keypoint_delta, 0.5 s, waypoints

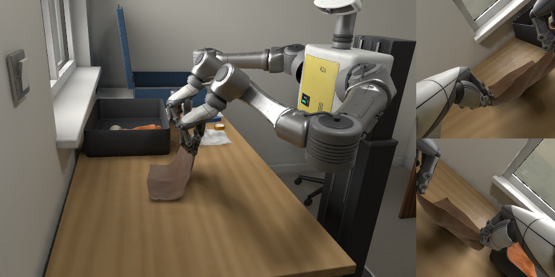R -76 395 1122, 7 100 2, -94 7 -32, 0, tips 18 48 134, 28 55 136, 7 50 134, -11 47 60. L -24 396 925, 7 100 2, 98 -7 19, 0, tips 18 -48 135, 29 -53 136, 5 -49 133, -11 -46 60. Base. Camera 551, 2 36 93, 100 -5 0

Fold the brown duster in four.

R540525508514499505506501503t503527487i493483492m499489492r500499500 L540525509514499503506501501t504470485i492515493m500509494r500500500
